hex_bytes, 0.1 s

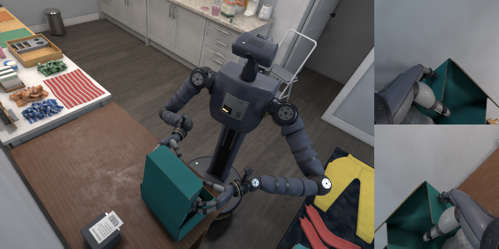R 3 784 553, 15 14 -98, -99 1 -15, 96, tips 15 -10 124, 21 104 125, 4 103 125, -13 104 121, -27 101 104. L 129 785 412, -96 14 26, 26 0 97, 93, tips 16 10 124, 20 -94 127, 4 -103 125, -12 -104 122, -27 -99 105. Base. Camera 1057, 8 71 70, 99 -11 0

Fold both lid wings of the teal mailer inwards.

7F17F47FB80080080001F8008008007FE7F08038008008008008008008008008007F980C7F78008008000CA80080080080A7EF804800800800800800800800800800800800800
